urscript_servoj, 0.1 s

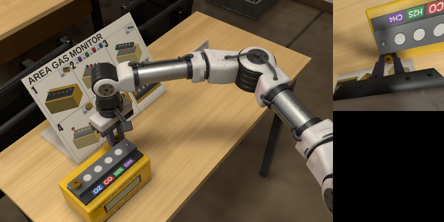R joints 31 96 -90 82 96 -91 53, 823 101 115, 1 0 -100, 5 100 0, 23. Torso joints 606. Base. Camera 275 502 925, 45 -51 -73, -77 -63 -4
servoj([0.5467, 1.6818, -1.5653, 1.4278, 1.6718, -1.5807, 0.9331])
rq_move(201)
set_torso([0.606])
set_base([0.000, 0.000, 0.0000])

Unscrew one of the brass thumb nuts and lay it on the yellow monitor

servoj([0.5473, 1.6776, -1.5663, 1.4281, 1.6687, -1.5779, 0.9319])
rq_move(171)
